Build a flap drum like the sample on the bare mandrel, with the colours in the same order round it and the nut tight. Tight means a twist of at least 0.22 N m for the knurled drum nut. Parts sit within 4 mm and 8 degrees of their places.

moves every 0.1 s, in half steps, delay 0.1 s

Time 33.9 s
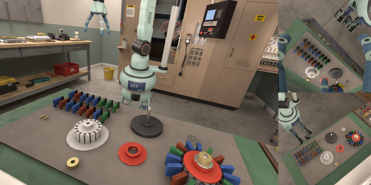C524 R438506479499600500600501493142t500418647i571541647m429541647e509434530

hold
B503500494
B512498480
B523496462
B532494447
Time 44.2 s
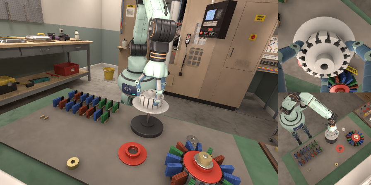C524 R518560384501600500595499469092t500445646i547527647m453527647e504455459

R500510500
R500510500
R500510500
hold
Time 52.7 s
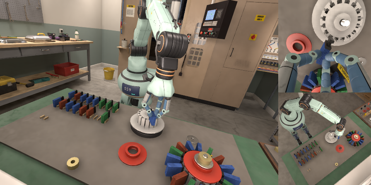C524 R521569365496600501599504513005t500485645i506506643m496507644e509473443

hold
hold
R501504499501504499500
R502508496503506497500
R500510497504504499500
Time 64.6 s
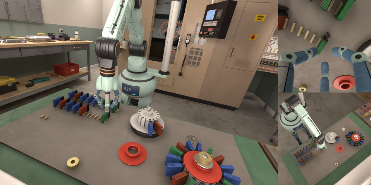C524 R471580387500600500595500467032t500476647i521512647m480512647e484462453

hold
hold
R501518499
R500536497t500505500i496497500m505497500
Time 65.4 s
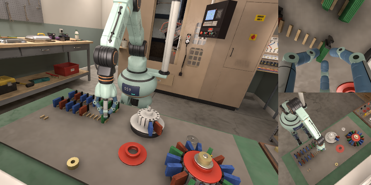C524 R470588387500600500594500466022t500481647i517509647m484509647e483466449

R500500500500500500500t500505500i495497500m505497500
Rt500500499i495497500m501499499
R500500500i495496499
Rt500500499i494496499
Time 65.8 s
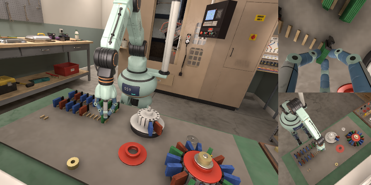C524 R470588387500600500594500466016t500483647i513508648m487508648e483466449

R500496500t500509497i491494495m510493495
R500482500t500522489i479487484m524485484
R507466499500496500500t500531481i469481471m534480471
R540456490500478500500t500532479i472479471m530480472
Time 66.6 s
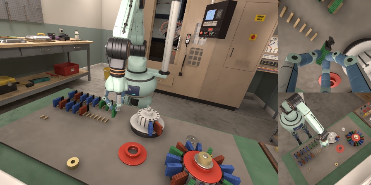C524 R484576384499600500600501491005t500485646i505507644m495507644e491461453

R605444475500442500500
R604446476500444500500
R608446475499442501500
R608460475499444501500
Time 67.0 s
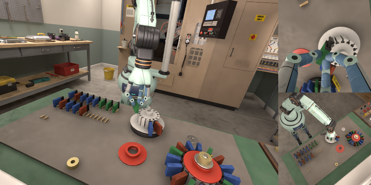C524 R507564378498600500594502534005t500485646i505507644m495507644e501459454

R605482475500444500500
R590524479500448500500
R566556485500454500500
R536554491500470500500
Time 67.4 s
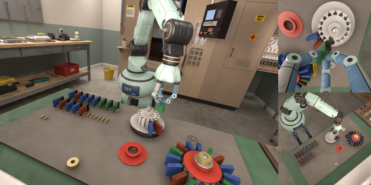C524 R529561373497600498572504569005t500485646i505507644m495507644e510463451

R513534496499488499500
R503514500
R499506501499500499500
hold
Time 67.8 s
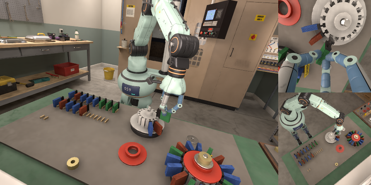C524 R534569372497600498562504578005t500485646i505507644m495507644e513467448

R500500500
hold
R499502501500498500500
R499506501
R499508501
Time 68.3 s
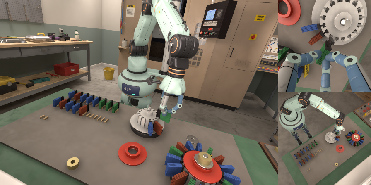C524 R534569372498600497561504579005t500485646i505507644m495507644e513467448

R500508500
R500512500500500503500
R500514500
R500510500500500500500
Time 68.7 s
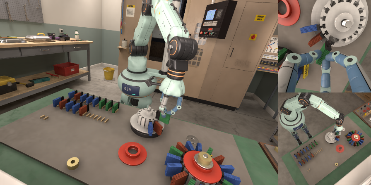C524 R534571372497600497561504579005t500485646i505507644m495507644e513468447

hold
hold
hold
R500514500
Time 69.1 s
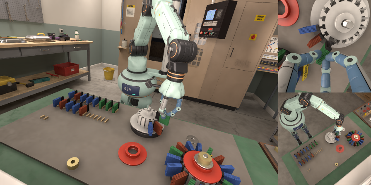C524 R534573372497600497561504579005t500485646i505507644m495507644e513469447

R500528500501502501500
R500534500
R501530499500502500500t500523487i477484480m523484480
R500522500t500508496i491494494m509494494
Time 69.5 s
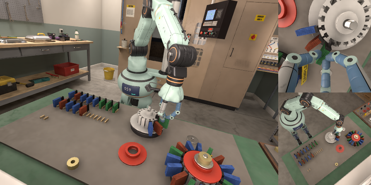C524 R534577372496600498562504578005t500485646i505507644m495507644e514471445

R500514500t500499500i501500500m499500500
R500508500t500497500i503501500m497501500
Rt500496500i504502500m496502500
R501500501t500495500i508503501m492503501
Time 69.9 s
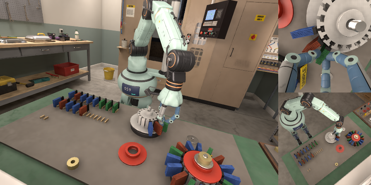C524 R534581372496600498562504578010t500482646i507508645m493508644e514473444

Rt500495500i510502502m492502502
R500500500t500499500m493501502
Rm495500501
Rt500502500
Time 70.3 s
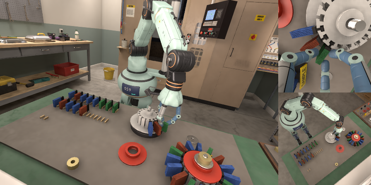C524 R534581372496600498562504578023t500478646i515510646m485510646e514472444

R499490501i503500500
R499468501500502500500i504500500
R490442507500506500500t500497500i506502500m496502500
R470420517500516500500i504502500
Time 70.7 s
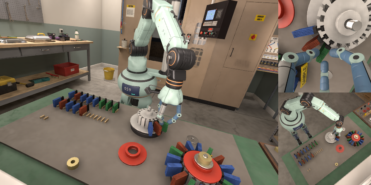C524 R534576373496600498563504577025t500479646i518510646m483510646e513469447

R447418531501528499500t500497500
R421440544501538499500
R406472552503540500500
R401494558503540500500
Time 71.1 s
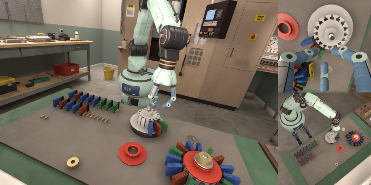C524 R523563379497600498577504564032t500476646i521512646m479512646e507459454

R396510559501542499500
R396522559501542499500
R396528559500542500500
R401530558500542500500
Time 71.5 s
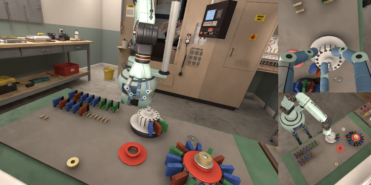C524 R501564392498600500593502538032t500476646i521512646m479512646e497452463

R401530558500540500500
R399532559500542500500
R401532558501542499500
R399532559503542500500
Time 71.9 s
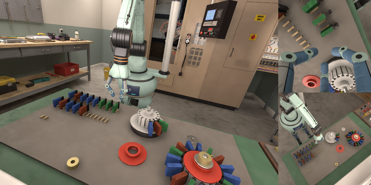C524 R476572406499600500600501503032t500476646i521512646m479512646e487449468

R402530557501540501500
R408528554499538501500
R421526547500532500500
R447518531500520500500
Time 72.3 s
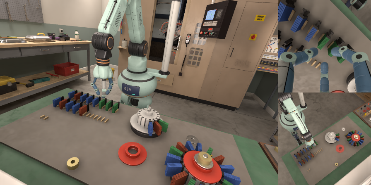C524 R458577417500600500597500477032t500476646i521512646m479512646e480450470

R471508516501512501500
R490502507
hold
hold
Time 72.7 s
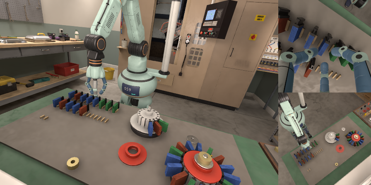C524 R450580421500600500594500466032t500476646i521512646m479512646e477451470

R500520500
R501538499t500504500i496498500m504498500
R501542499
R501532499t500504500
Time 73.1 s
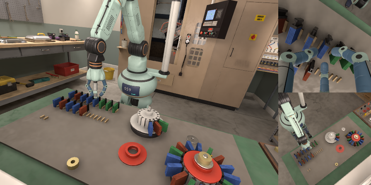C524 R450585421500600501594500467029t500478646i520511646m480511646e475454466

R501518499t500504500i496498500m504498500
Rt500504500m504498500
R500500500499500501500t500504500i496498500
Rt500504500i496498500m504498500
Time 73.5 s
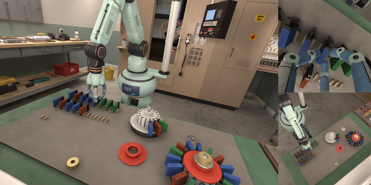C524 R450588421500600501594500467021t500482646i516510646m484509646e474455465

Rt500499500i496498500m500499500
Rt500499500i496497500m499500500
R500498500i496497500
R500482500i496497500
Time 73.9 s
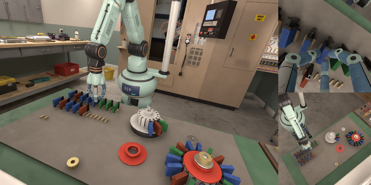C524 R450588421500600500594500467018t500482647i513508647m485509647e475455465

R503464497500498500500t500508497i493495496m509495496
R520444489500484500500t500520490i479487485m523487486
R545432477500468500500t500529482i469481472m533481474
R572442465500456500500t500530480i470480469m530481472
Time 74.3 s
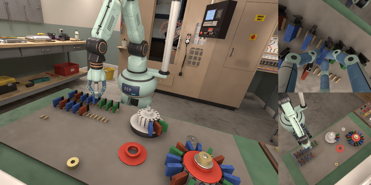C524 R452581420499600500596500471009t500484646i507507645m491507644e477451469

R590460456501452501500t500530480i472480471m527481474
R600468452501448501500t500529481
R600470452500448500500i472480472
R599470453500450500500
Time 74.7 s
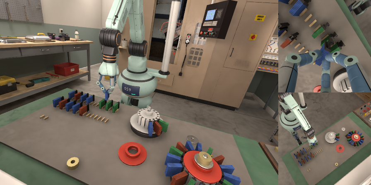C524 R470571411498600500600502506005t500485645i505507644m495507643e487447471

R602470451500450500500
R602470451500450497500
R598470452500450497500
R599470451499448499500
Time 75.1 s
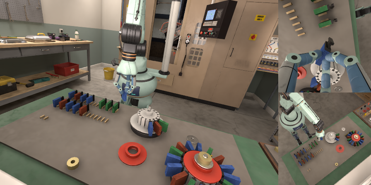C524 R492564401497600500591503542005t500485645i505507644m495507643e494448469

R600472452500450500500
R600478452500450500500
R603486449499450499500
R602500451499450499500
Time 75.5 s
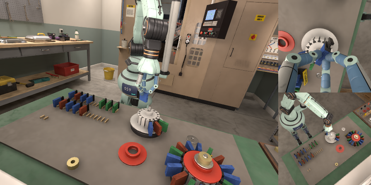C524 R514558390497600499568503573005t500485645i505507644m495507643e502451464

R595514455497450500500
R575540463497454500500
R549558476499462499500
R524552488499476499500
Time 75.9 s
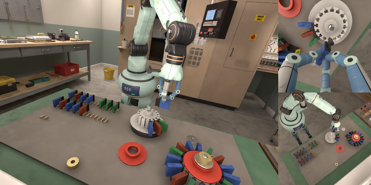C524 R534561381497600497537504593005t500485645i505507644m495507643e511459456

R507530496
R500512500499498499500
hold
hold
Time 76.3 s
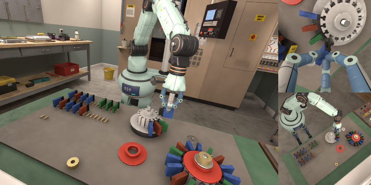C524 R537569379498600496526504596005t500485645i505507644m495507643e514463452

R496504501500500503500
R494508503501498504500
R497508503
R500508500
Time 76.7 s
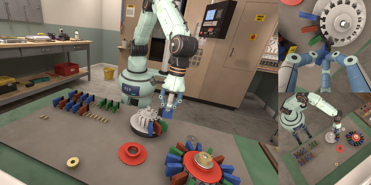C524 R536570379497600497526504597005t500485645i505507644m495507643e514463452

R500512500
R500514500
hold
R500504500
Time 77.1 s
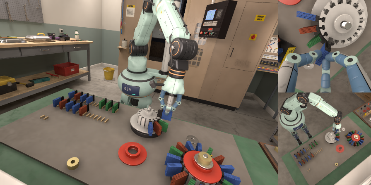C524 R536572379496600497525504597005t500485645i505507644m495507643e514464451

hold
R500500500
R500502500
R500514500
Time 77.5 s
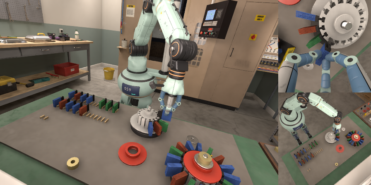C524 R536573379496600497526504597005t500485645i505507644m495507643e514464451

R500526500500502503500
R500532500
R500530500t500522487i478484480m521485482
R500522500500502500500t500508496i492494494m508494495
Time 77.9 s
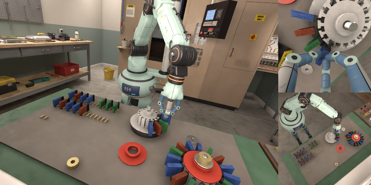C524 R536578379495600497526504596005t500485645i505507644m495507643e515466449

R500516500t500499500i501500500m499500500
Rt500497500i502502500m497502500
Rt500497500i503502500m497502500
hold
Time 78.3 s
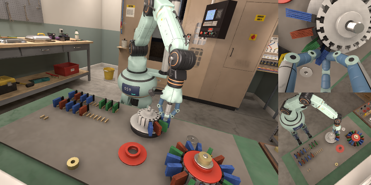C524 R536581379495600497527504596011t500482646i507509644m493508643e515468448

hold
hold
R499476501
R494448503500504500500t500496500i508503501m493502501
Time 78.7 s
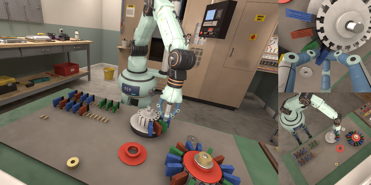C524 R536580379495600497527504596014t500481646i509509644m491509643e515468448

R476428506501516499500i510503501m491503502
R452420510501528499500i510502502m490503503
R423434515501540499500t500498500
R403462520501546499500i504500501m496501501
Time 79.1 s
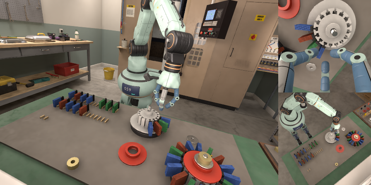C524 R529565381496600498541504591028t500477646i518512646m482512645e511461454

R390486521501550499500t500499501m498500501
R386502522500550500500
R389514522500548500500
R389522522501548499500m499500500
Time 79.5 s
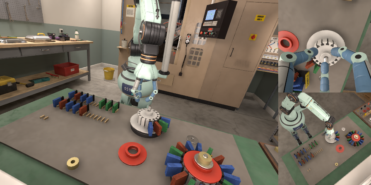C524 R506563386497600499571503570032t500476647i521512646m480512647e501455459

R388526524501550499500
R388528524500550500500
R390526524500548500500
R392526522500548500500
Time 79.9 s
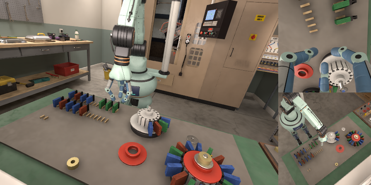C524 R481568391499600500592501539032t500476647i521512646m479512647e491454460

R389528522500550500500
R390526524500548500500
R392526522499548501500
R389528522499548501500
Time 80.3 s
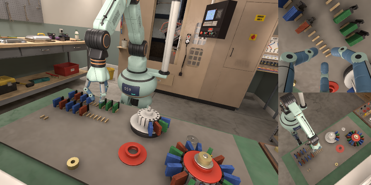C524 R457574396500600501600500503032t500476647i521512646m479512647e481457460

R399526521500544500500
R407522518500540500500
R436516514499530501500
R463508507500518503500
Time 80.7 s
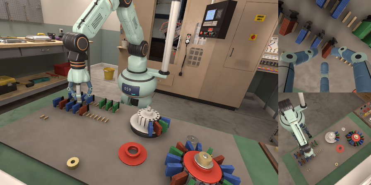C524 R436579400501600500596499471032t500476647i521512646m479512647e470462459

R484504504
hold
hold
hold
R501518499
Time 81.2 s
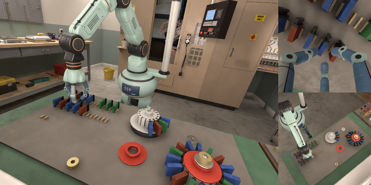C524 R433580401500600500594500467032t500476647i521512646m479512647e468463459

R499536499t500506500i496498500m504497500
R497540497
R499534499t500506500i496498500m504498500
R500518500t500506500i496498500m505498500
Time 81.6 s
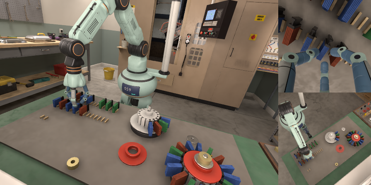C524 R432586401500600500594500467026t500480647i519511647m481511647e466466456

R500506500t500506500i496498500m505498500
Rt500503500i496498500m505497500
Rt500500499i495497500m500499500
hold
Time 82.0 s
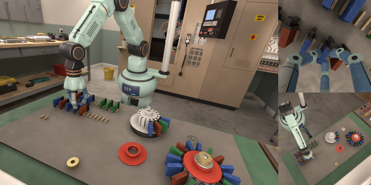C524 R432588401500600500594500467018t500484648i515510647m485509647e466467455

Ri495496499m499500499
R500498500t500503499i498498499m503498499
R500482500t500515493i485490490m517490490
R503462500500498500500t500525486i473483479m529483479
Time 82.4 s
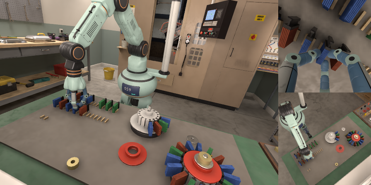C524 R432588401500600500594500467017t500483647i512508647m485509647e466467455

R523440498500484500500t500532479i466479468m533479470
R548428493500464500500i472480472m527481474
R582436488500450500500t500530480i472480472
R608458486500442500500
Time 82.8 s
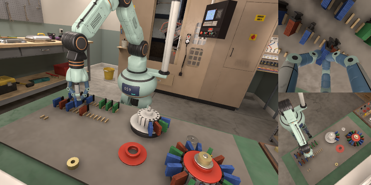C524 R437576400499600500598501480005t500485646i505507644m495507643e471460460

R619470484501438501500
R622470484501436501500
R619470484500438500500
R621470485501436499500
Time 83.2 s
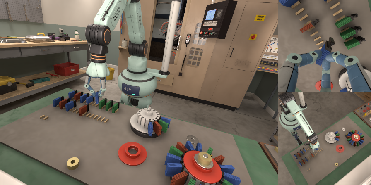C524 R462568397498600500597502525005t500486646i505507644m495507643e483454463

R619470484501436499500
R618470482500438500500
R619470484499438499500
R621472485499438499500
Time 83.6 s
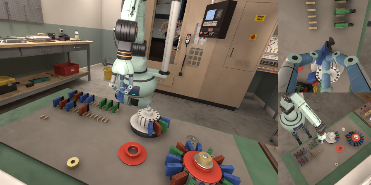C524 R488562393497600499574503567005t500486646i505507644m495507643e493450465

R621474485500438500500
R621480482500438500500
R624492482499436499500
R618508485499438499500
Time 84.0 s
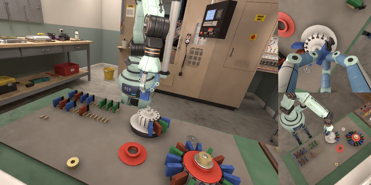C524 R518556389497600497530503595005t500486646i505507644m495507643e505451464

R595540487499442499500
R564566492499450499500
R534562495500468497500
R511538498500488497500
